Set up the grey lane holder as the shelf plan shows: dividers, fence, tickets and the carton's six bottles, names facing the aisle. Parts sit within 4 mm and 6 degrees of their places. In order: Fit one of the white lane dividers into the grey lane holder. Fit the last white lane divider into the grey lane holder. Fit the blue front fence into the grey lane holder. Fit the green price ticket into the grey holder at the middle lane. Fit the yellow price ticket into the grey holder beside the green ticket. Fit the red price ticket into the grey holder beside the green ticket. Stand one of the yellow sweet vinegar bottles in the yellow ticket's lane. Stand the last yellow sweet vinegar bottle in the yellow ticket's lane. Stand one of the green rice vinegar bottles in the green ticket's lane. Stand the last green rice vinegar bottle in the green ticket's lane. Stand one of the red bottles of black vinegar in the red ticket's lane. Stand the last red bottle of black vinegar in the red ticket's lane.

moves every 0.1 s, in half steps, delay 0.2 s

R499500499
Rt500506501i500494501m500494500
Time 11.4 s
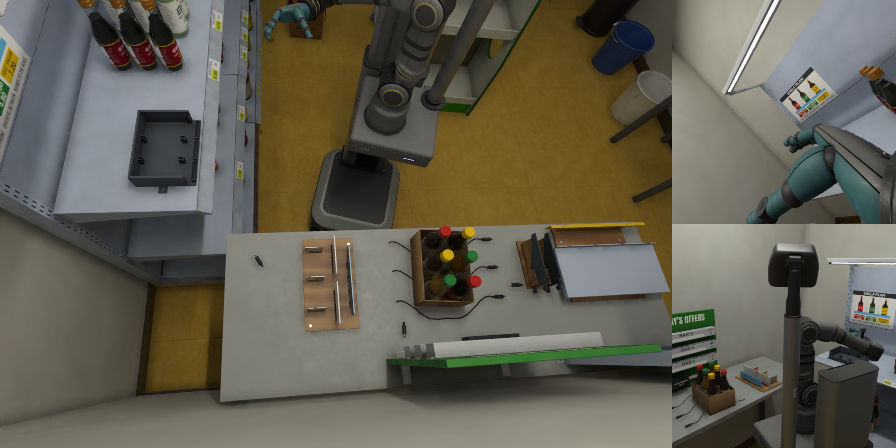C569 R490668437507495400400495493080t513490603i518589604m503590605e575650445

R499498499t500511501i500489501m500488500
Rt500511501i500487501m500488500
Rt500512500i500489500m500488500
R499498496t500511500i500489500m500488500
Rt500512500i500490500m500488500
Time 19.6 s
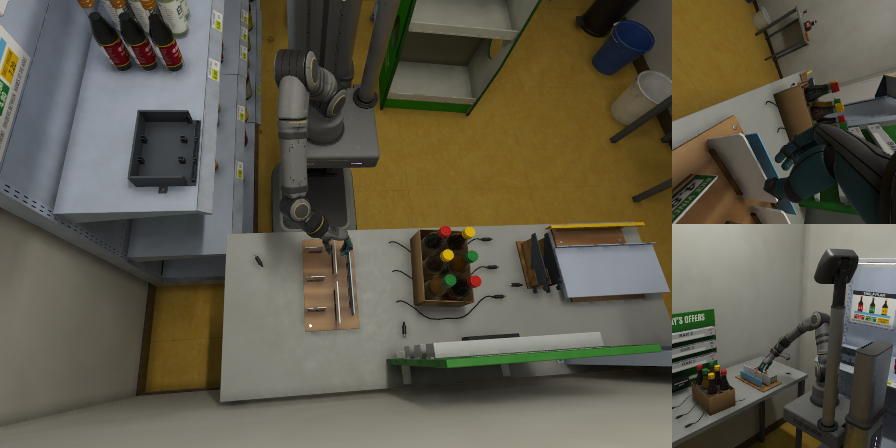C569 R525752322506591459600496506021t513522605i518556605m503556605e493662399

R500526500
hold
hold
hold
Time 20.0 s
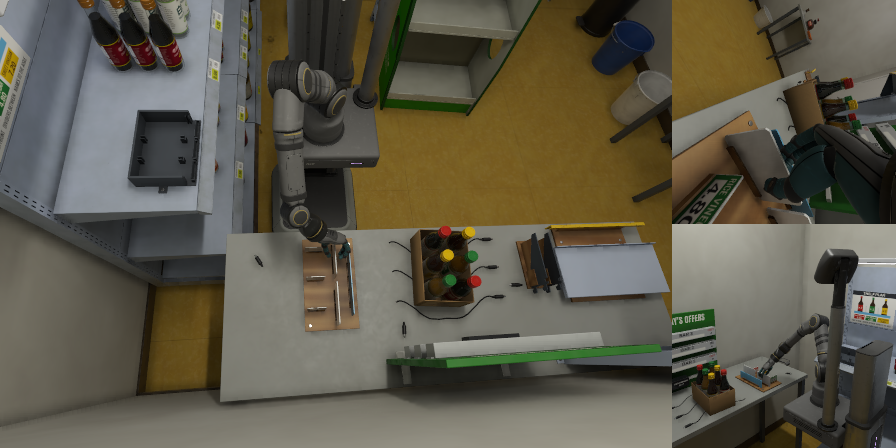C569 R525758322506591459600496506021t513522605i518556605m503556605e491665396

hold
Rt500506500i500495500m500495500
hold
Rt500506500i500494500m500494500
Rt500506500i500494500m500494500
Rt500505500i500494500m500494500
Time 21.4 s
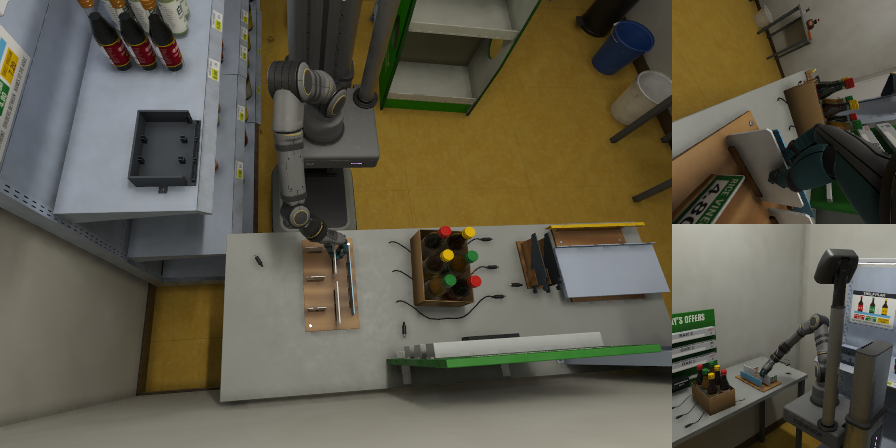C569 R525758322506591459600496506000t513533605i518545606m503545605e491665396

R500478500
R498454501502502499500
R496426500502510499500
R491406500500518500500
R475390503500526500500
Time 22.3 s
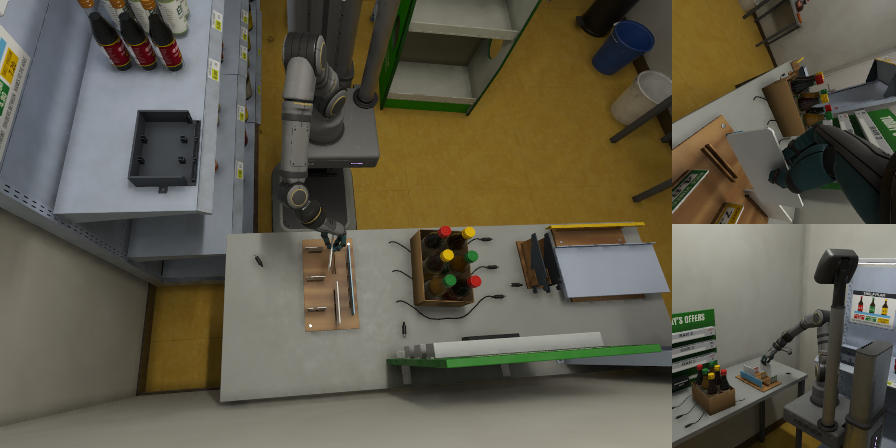C569 R516733324497591459599496485000t513533605i518545606m503545605e501654411

R371458532500538500500
R367466538500538500500
R367470543500538500500
R367470547500538500500
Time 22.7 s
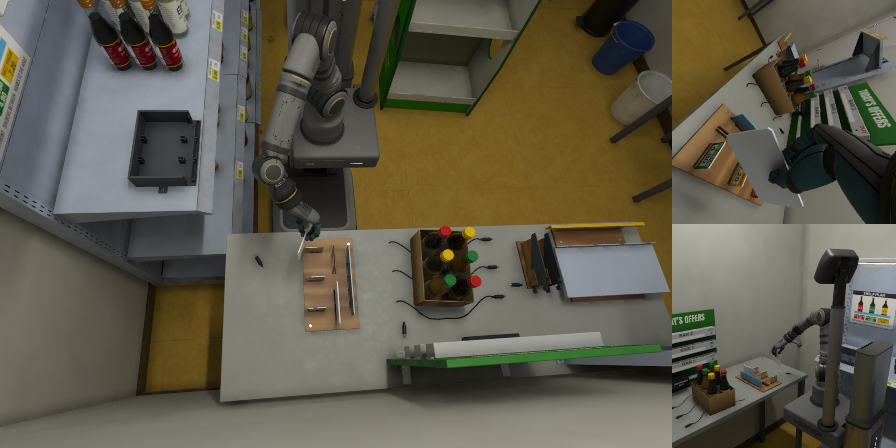C569 R494725330489591461593496464000t513533605i518545606m503545605e505651419

R369470551500536500500
R372470556500536500500
R373472560500536500500
R375472563500538500500
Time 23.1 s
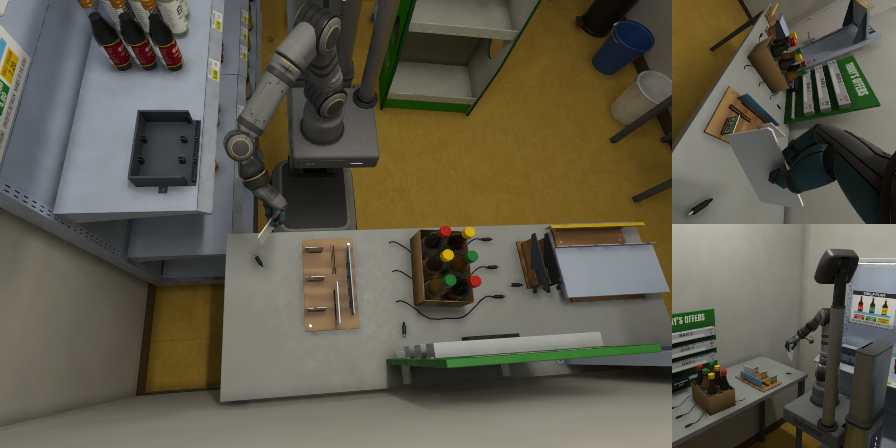C569 R473720338481591463584495445000t513533605i518545606m503545605e506651423

R376472565501538502500
R380472568503536501500
R381472571503536501500
R386472576502536499500
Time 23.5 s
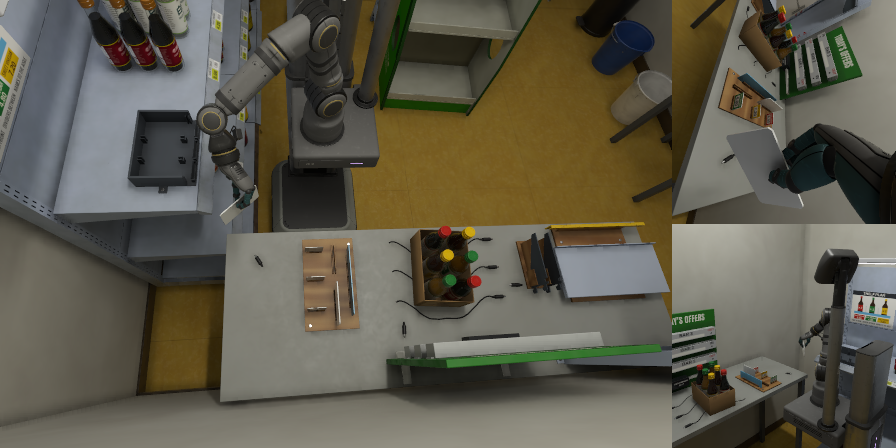C569 R455716348475591468572495431000t513533605i518545606m503545605e505651425

R386470580500536500500
R389470583500536500500
R391472587500536500500
R395472589501538502500
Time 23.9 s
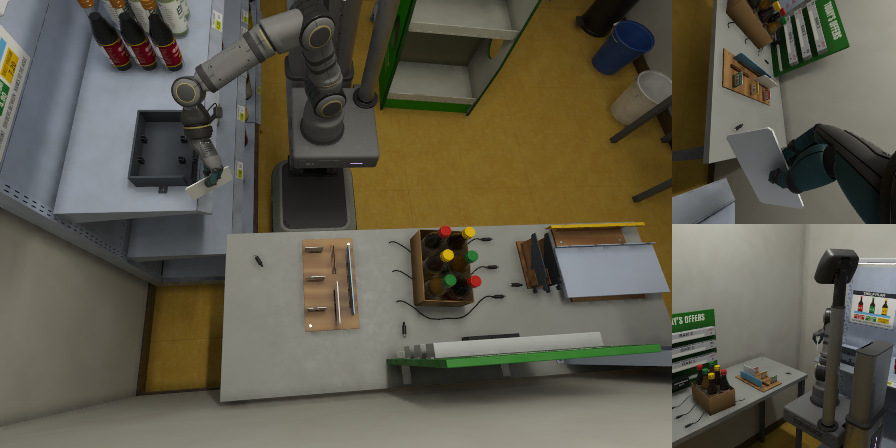C569 R433711363469592475554495416000t513533605i518545606m503545605e502651426

R396472593501538502500
R400472596501538502500
R403472598500536500500
R407472601500536500500
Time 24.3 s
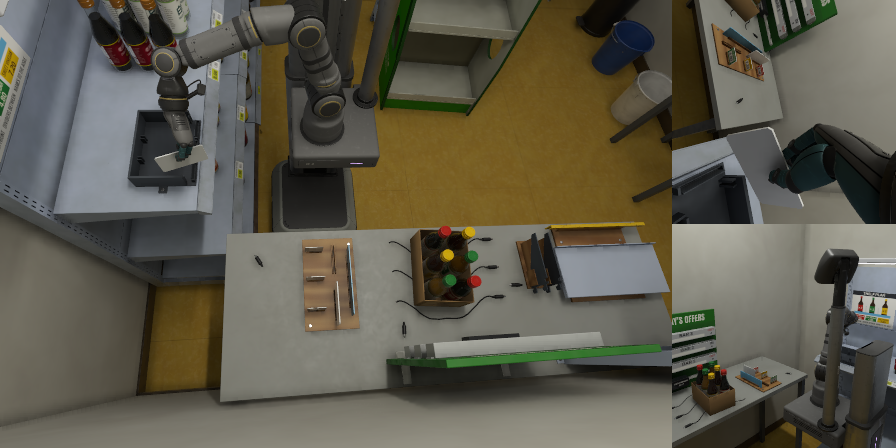C569 R416706379464591482535496406000t513533605i518545606m503545605e497652427

R411476604500536500500
R420490597501534502500
R435508585501530502500
R456528560501524502500
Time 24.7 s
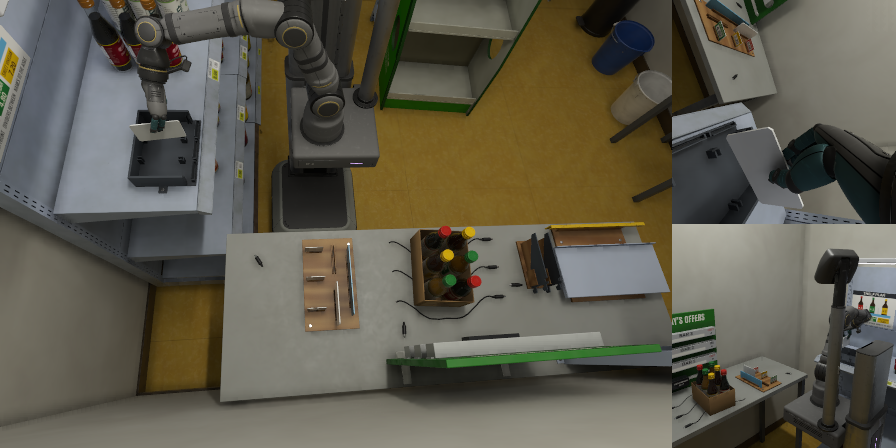C569 R401703396461592489516495401000t513533605i518545606m503545605e491654429

R475538535501518502500
R489532514
hold
R499506498t501503499
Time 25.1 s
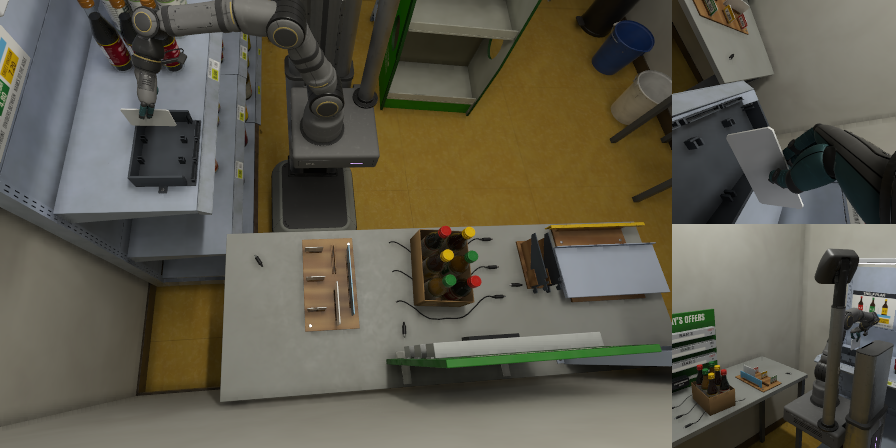C569 R397708402460591493507496400000t513533605i518545606m503545605e489655430

R501502497
hold
hold
hold
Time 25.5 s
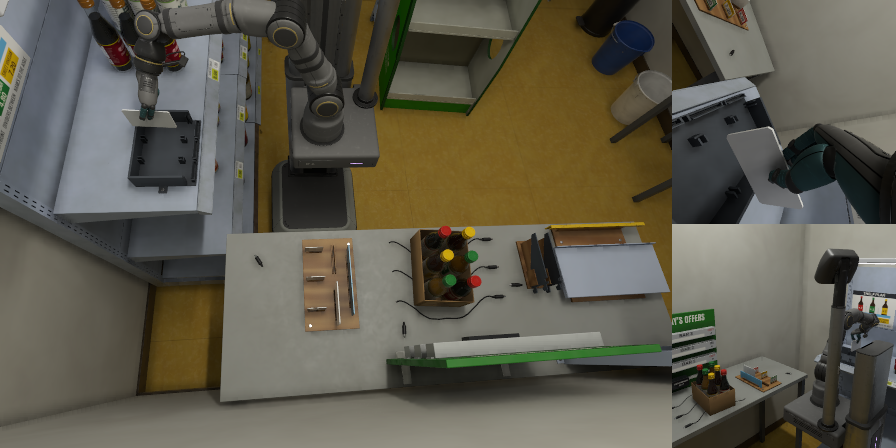C569 R397709403459591494506496400000t513533605i518545606m503545605e489655430

hold
R503498496
hold
hold
R501500497
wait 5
R506510499499494498500
R511522499499490498500
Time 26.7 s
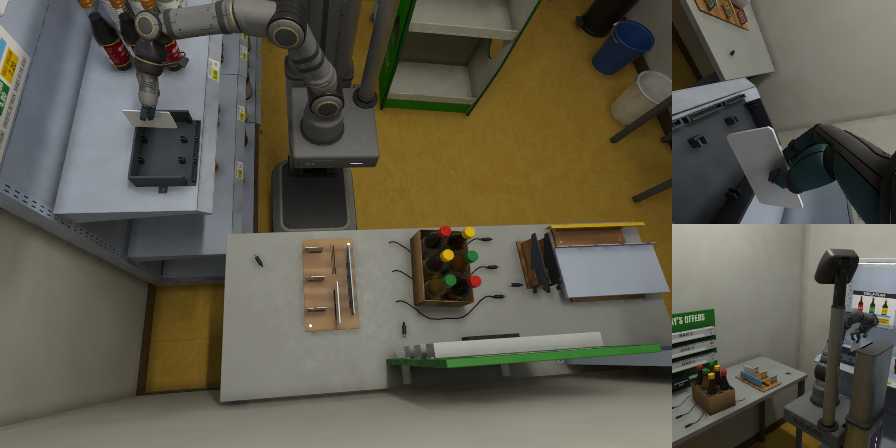C569 R397709402459591494506496400000t513533605i518545606m503545605e489655430

R511534499e492504511
R505538497500494500500
R499536498
R496532497
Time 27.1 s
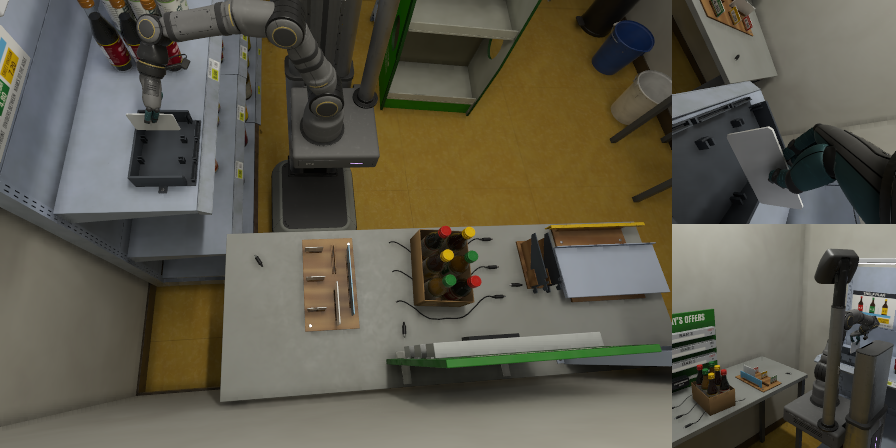C569 R398714402460591491511495401000t513533605i518545606m503545605e488655431

R495530498
R497528499
R499526498
R499526498
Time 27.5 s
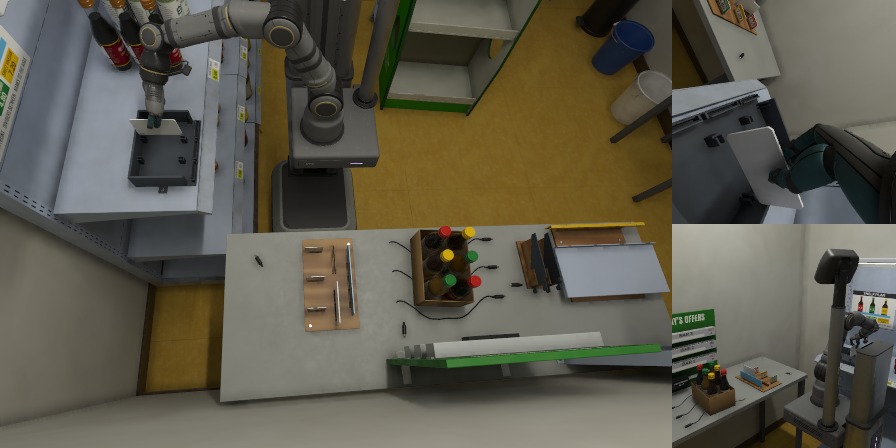C569 R398719402460591491511495401000t513533605i518545606m503545605e486656431

R501528497
R502530499
R502530499
R502526499
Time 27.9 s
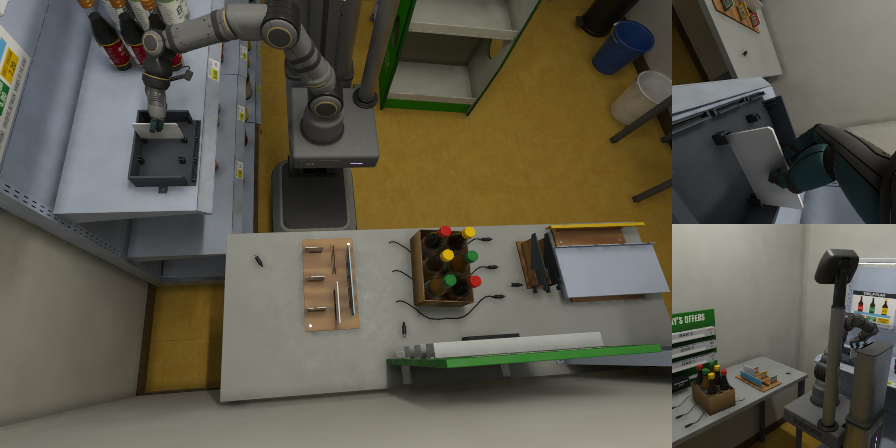C569 R398724402460591491511495401000t513533605i518545606m503545605e485657431

R502518499
hold
hold
R501500497
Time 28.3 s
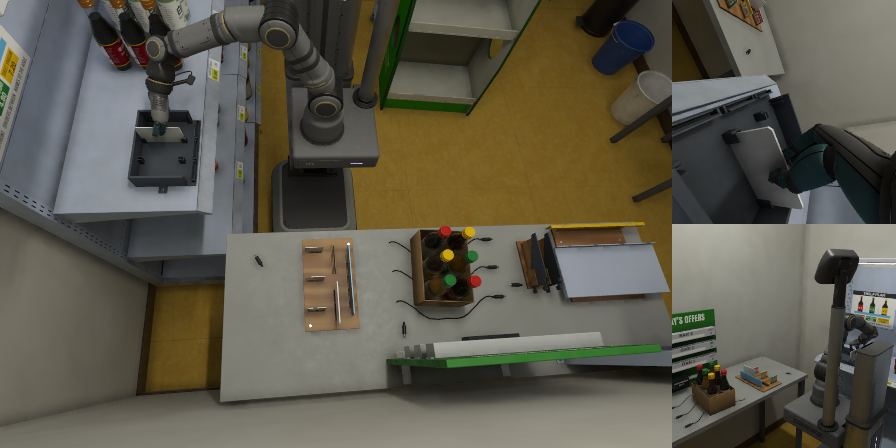C569 R398727403460591491511495401000t513533604i518545606m503545605e484657431

hold
hold
Rt500502500m500499500
Rt500501500i500501500m500499500
Rt500499500m500501500
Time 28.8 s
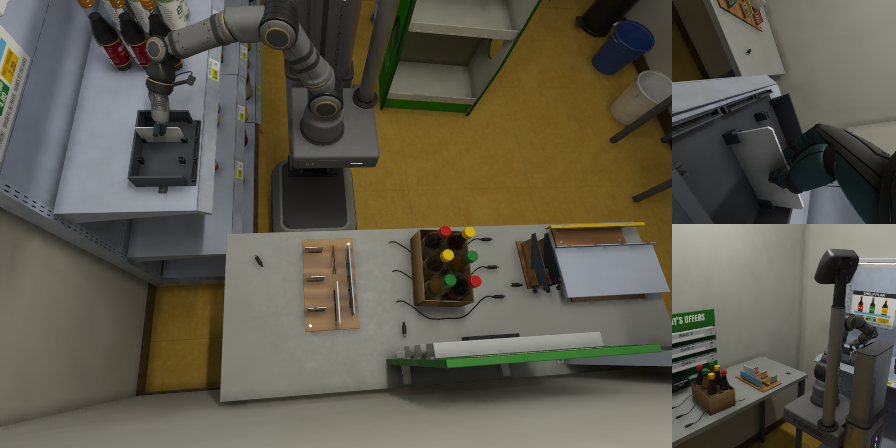C569 R398727402460591491511495401002t513532605i518546606m503546606e484657431

Rt500498500i500502500m500502500
Rt500497500i500503500m500503500
Rt500497500i500503500m500504500
Rt500496500i500505500m500505500
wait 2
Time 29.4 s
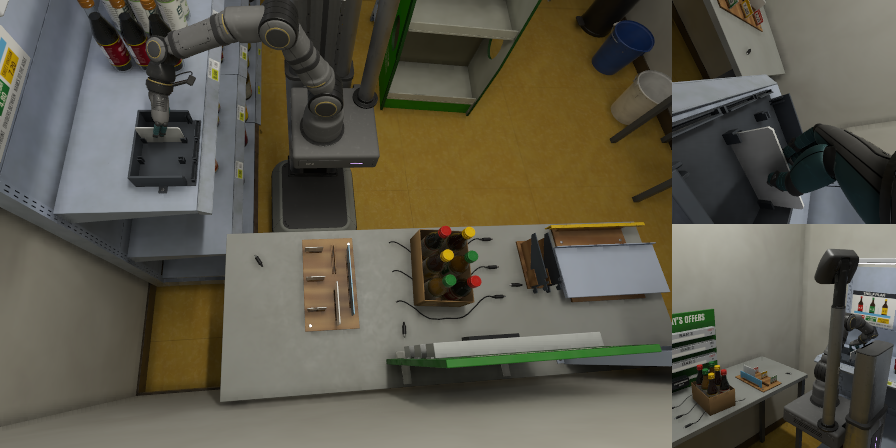C569 R398727402460591491511495401010t513528605i518550605m503551605e484657431

hold
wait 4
R499484498
R499456498
R499422498500498500500
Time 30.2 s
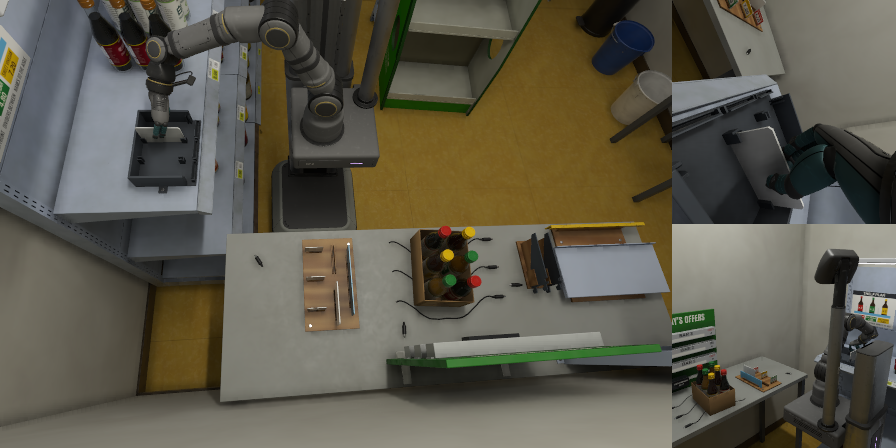C569 R398726402460591491511495401013t513527605i518552606m503552606e484657431

R502392499500494500500
R512394479500486500500
R528420444500478500500
R546456408500470500500
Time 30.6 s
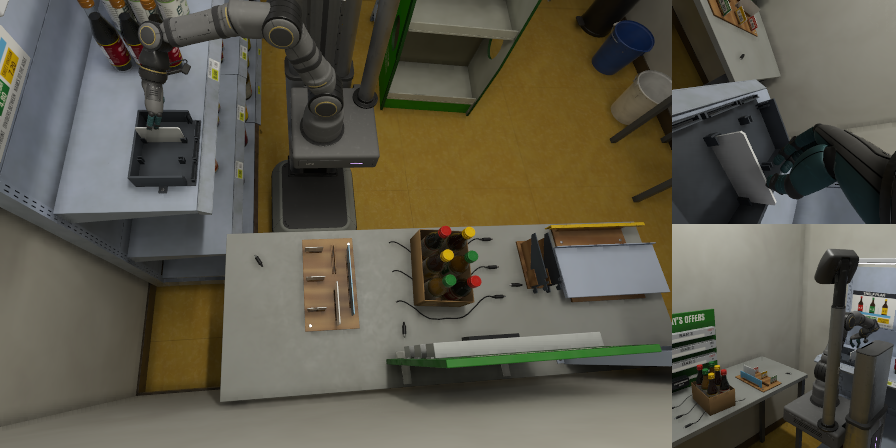C569 R398712402461591490514495401013t513527605i518552606m503552606e487656431

R560488386500466500500
R568508380500466500500
R572518378500466500500
R575520381500466500500
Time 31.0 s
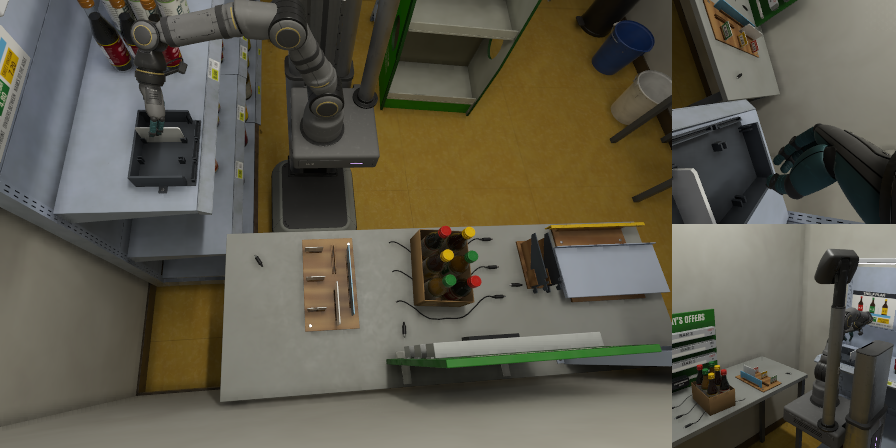C569 R408708383463591483533496406013t513527605i518552606m503552606e490655428

R580520381500466500500
R583520384500466500500
R586520384500466500500
R588520388499466498500
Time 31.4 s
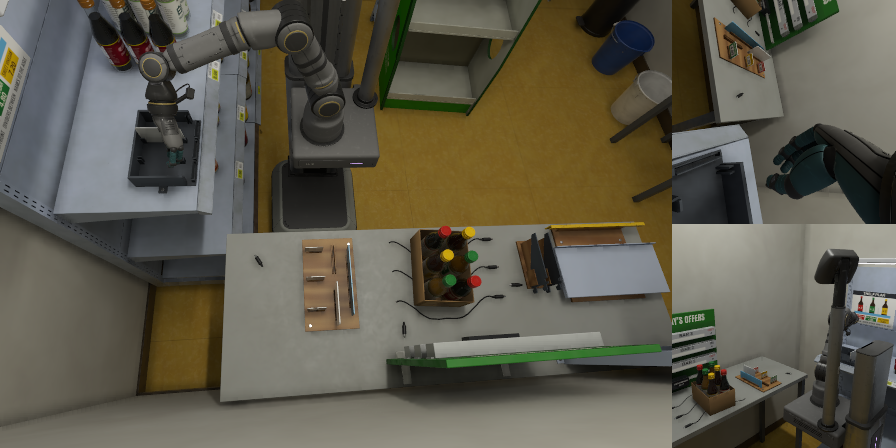C569 R421711364467591476551496414013t513527605i518552606m503552606e492654425

R591518391499468498500
R593518394499468498500
R597518397500468500500
R599520398500468500500
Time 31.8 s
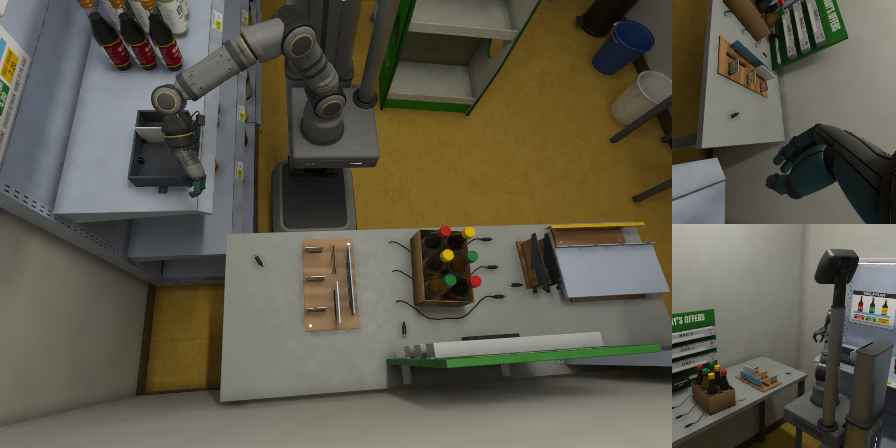C569 R434714348472591471564495423013t513527605i518552606m503552606e493654421

R603520401500468500500
R605518404498468501500
R606518408498468501500
R610518411500468500500
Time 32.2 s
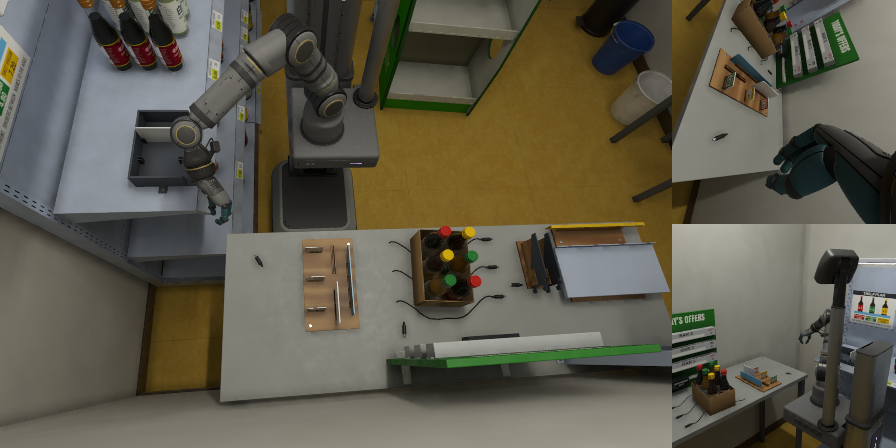C569 R453718329478591466579496438013t513527605i518552606m503552606e492656416

R611518412500468500500
R614518415499468498500
R616518419500468500500
R618518422500468500500
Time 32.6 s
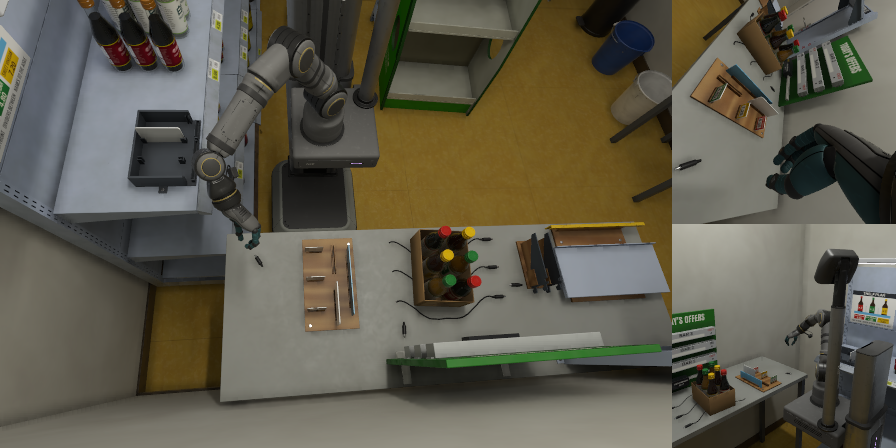C569 R472721315485591462589496454013t513527605i518552606m503552606e492658409

R620518426500468500500
R621518429499468498500
R622518431497468499500
R627520436498468501500
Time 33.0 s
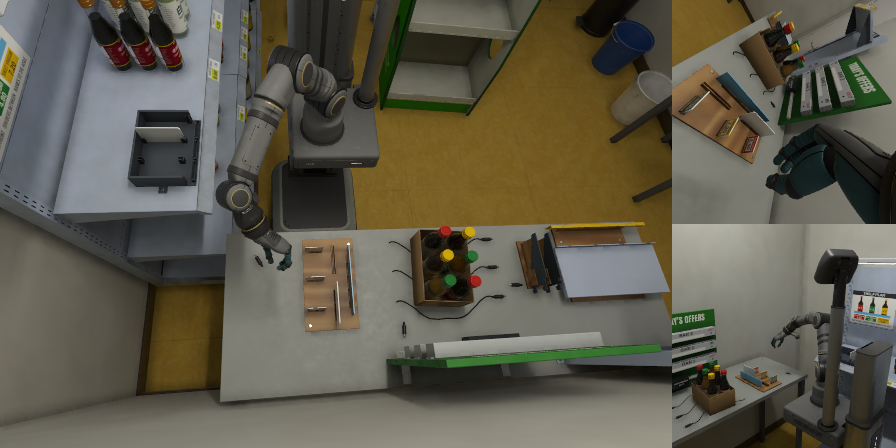C569 R489724304491592461595496469013t513527605i518552606m503552606e492663400

R626524438498470501500
R627534445500470500500
R620548450500470500500
R605570460500472500500
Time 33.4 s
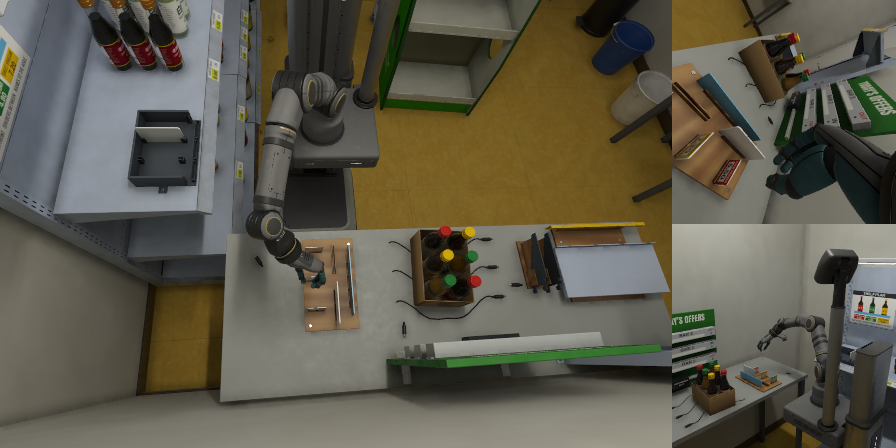C569 R510728293498591460599496486013t513527605i518552606m503552606e495669389

R579590470499474498500
R551598482499480498500
R525592492499486498500
R510568497500490500500
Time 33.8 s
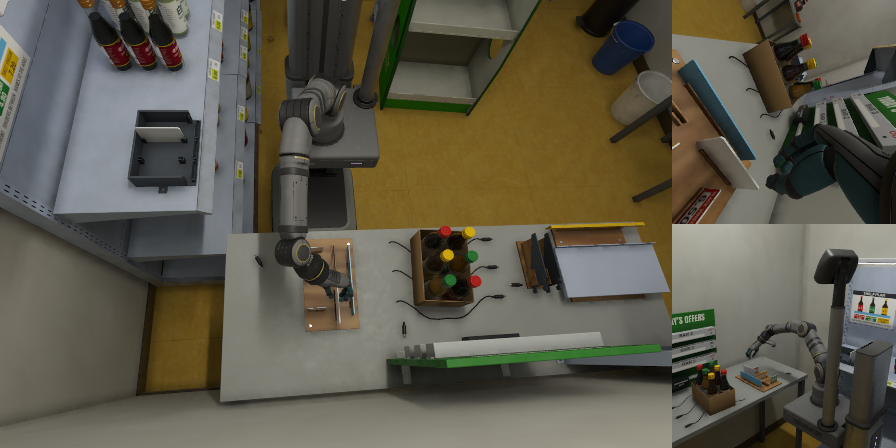C569 R526743287505592460600495502013t513527605i518552606m503552606e497680379

R502538499
R500516500
hold
hold
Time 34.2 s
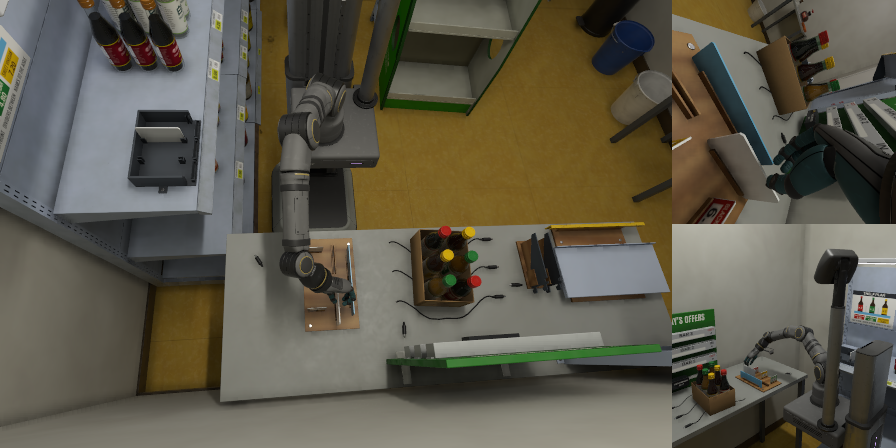C569 R527750287506592460600495506013t513527605i518552606m503552606e497684376

hold
hold
hold
R498498501
R496498502
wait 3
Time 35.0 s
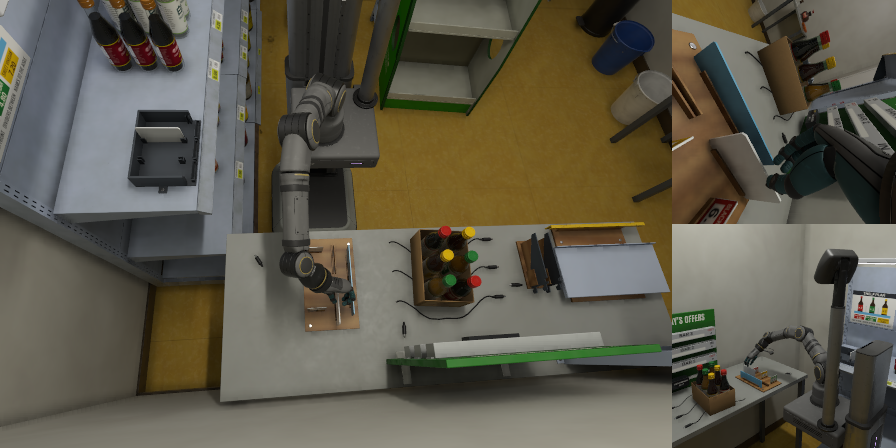C569 R527750287506592460600495506013t513527605i518552606m503552606e497684376

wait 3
R502514499498502501500
R503528501
R503538501
R500538500
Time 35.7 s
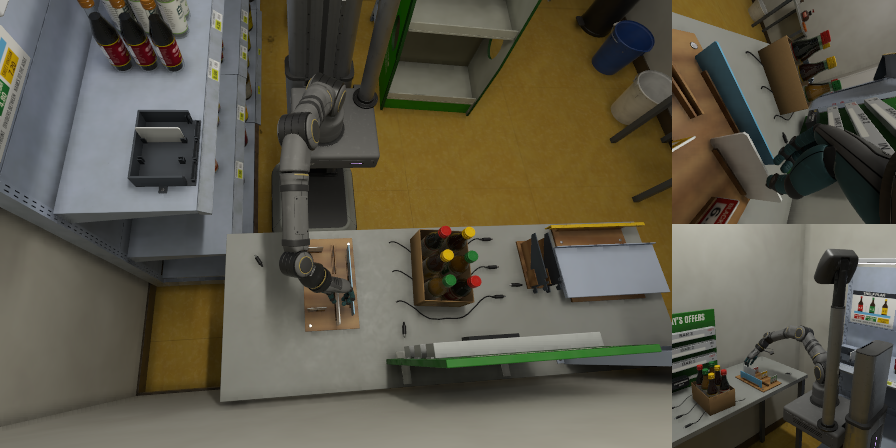C569 R527752287506591460600496505013t513527605i518552606m503552606e497684376

R500532500
R500524500
R500514500
hold
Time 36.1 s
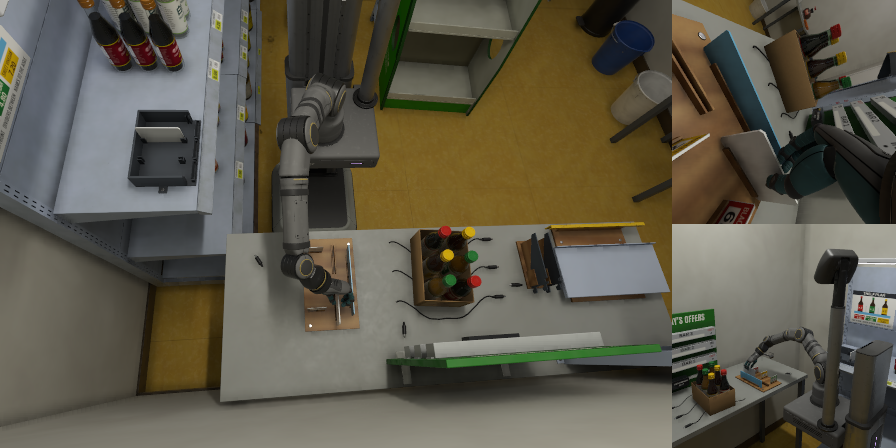C569 R527757287506591460600496505013t513527605i518552606m503552606e496687375

hold
hold
R498500501t500505500i500496500m500497500
Rt500507500i500494500m500494500
Ri500494500
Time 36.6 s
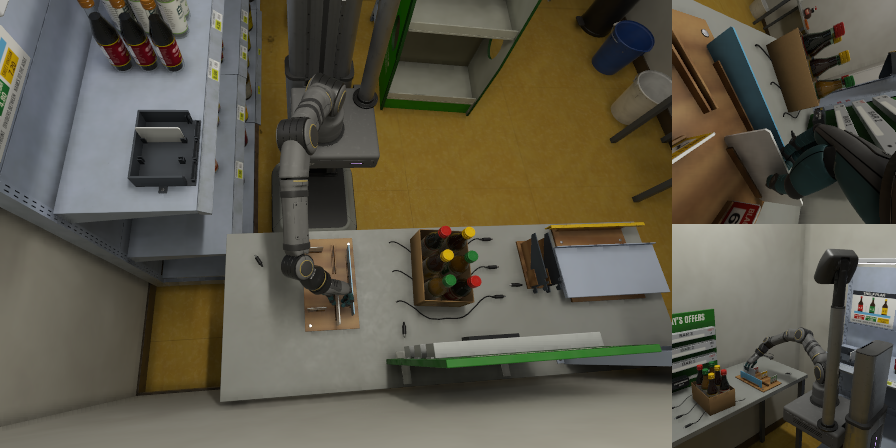C569 R527758287506591459600496505009t513529605i518551606m503551606e496687375

Rt500506500i500494500m500494500
Rt500503499m500498499
Rt500504498i499497499
Rt500505498
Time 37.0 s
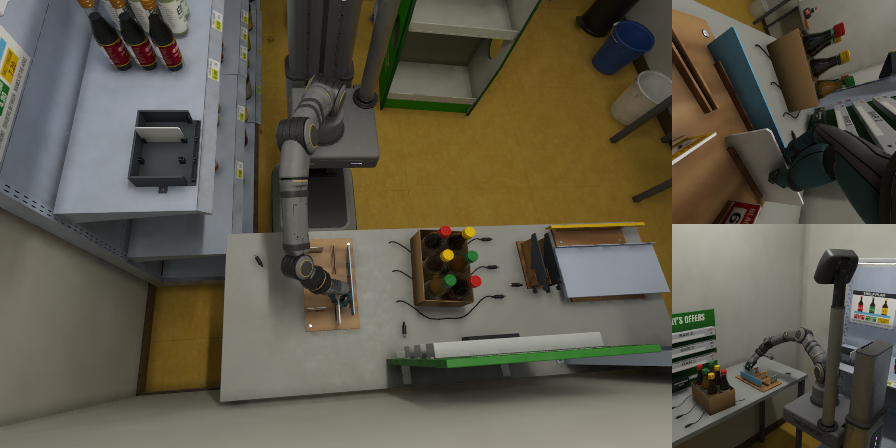C569 R527758287506591459600496505001t513533605i518546606m503546606e496687375

hold
Rt501504499
hold
hold
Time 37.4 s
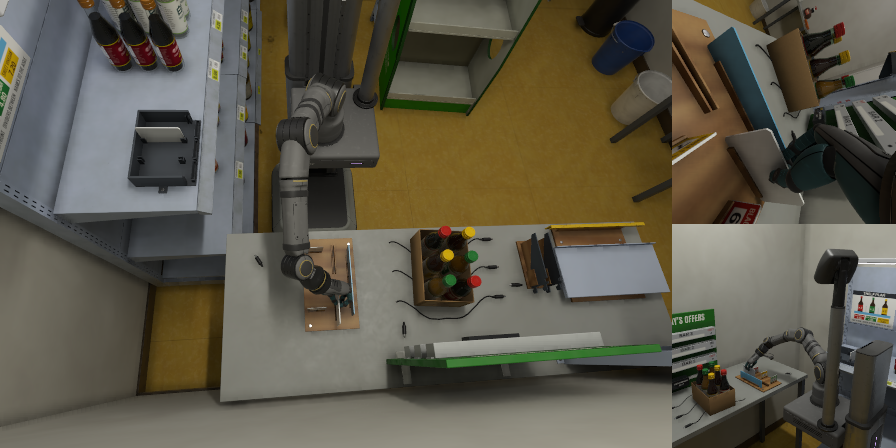C569 R527758287506591459600496505000t513533605i517546606m503546605e496687375

R500478500
R500456500
R498426501499508498500
R492408502500516500500
R475392508500524500500
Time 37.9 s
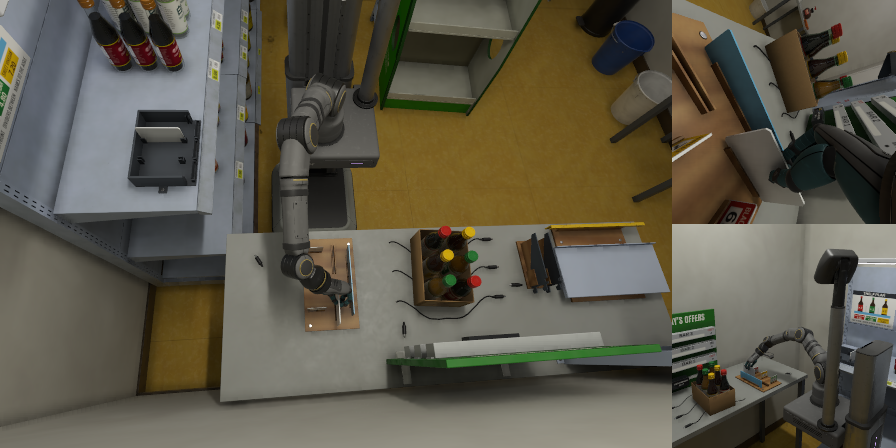C569 R527754287506591459600496505000t513533605i517546606m503546605e496684376

R454388516500528500500
R426400525500532500500
R403418534500534500500
R385444543500534500500
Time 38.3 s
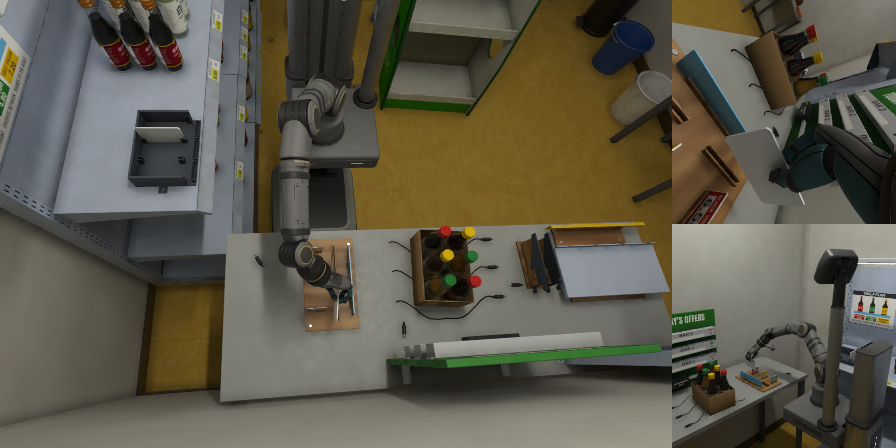C569 R522737289500591459600496491000t513533605i517546606m503546605e496673384

R377460549500534500500
R375472554500534500500
R374474557502534499500
R376476561502534499500
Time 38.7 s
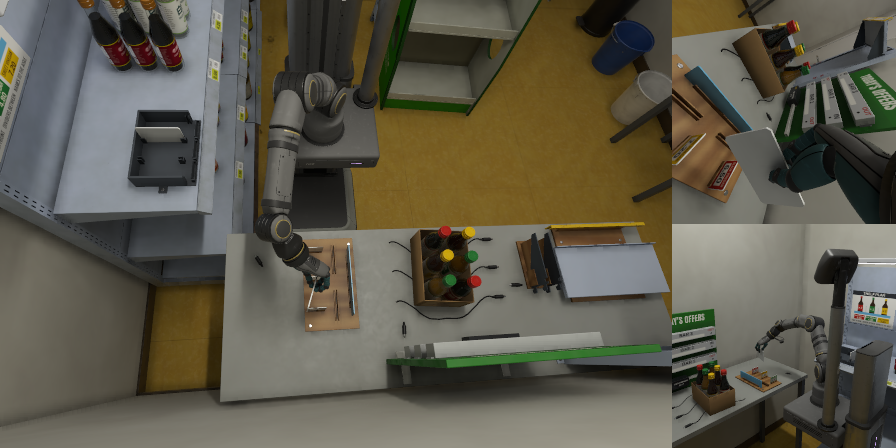C569 R501727297491591459595496470000t513533605i517546606m503546605e493665395

R377476562502534499500
R379476566500534500500
R380476570500534500500
R382476573501534502500
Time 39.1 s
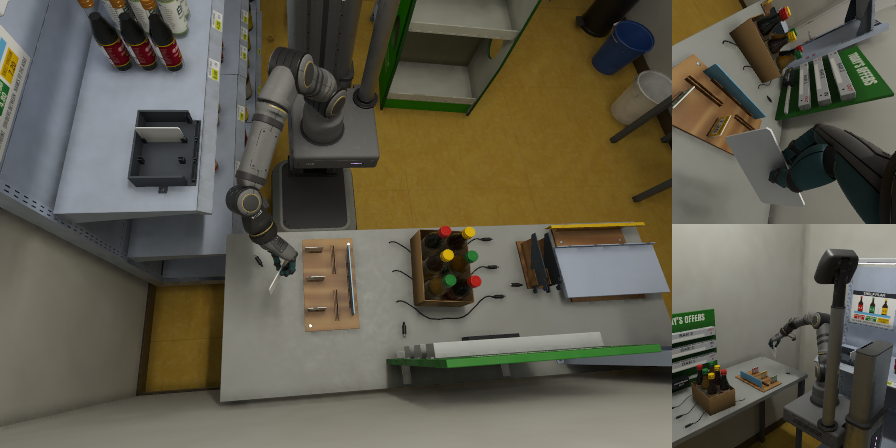C569 R483724306485591462589495454000t513533605i517546606m503546605e492660405

R384476577501534502500t500503499
R387476578502534499500
R390476580502534499500
R391476582502534499500
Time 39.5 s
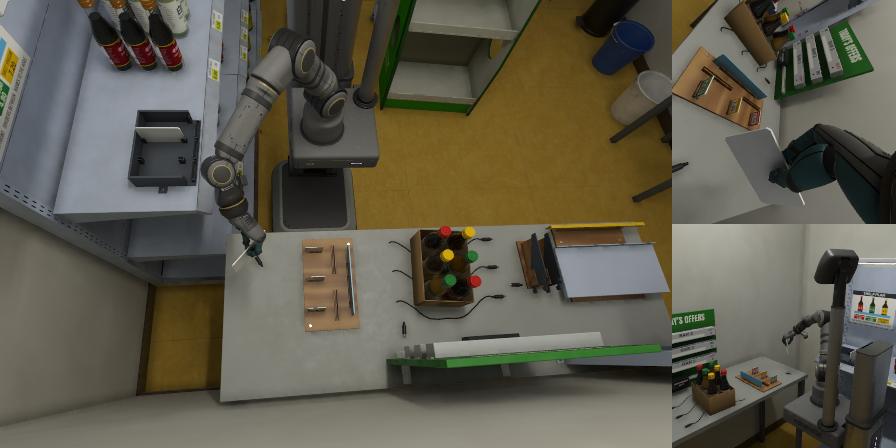C569 R463720318477591465578496438000t513533605i517546606m503546605e493656412

R393476586500534500500
R395476589500534500500
R398476592501534502500
R401474593501534502500
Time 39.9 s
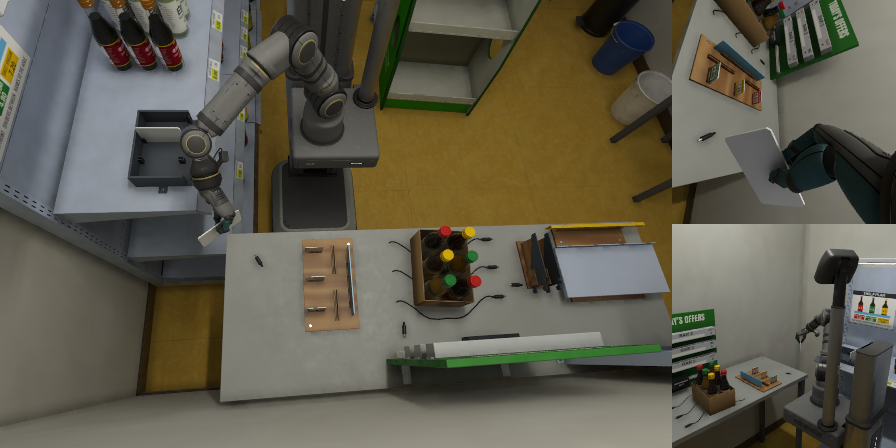C569 R445716332472591471564495424000t512533605i517546606m503546605e493655418

R404474596500534500500
R405474598500536500500
R407476601500536500500
R410476602502536499500
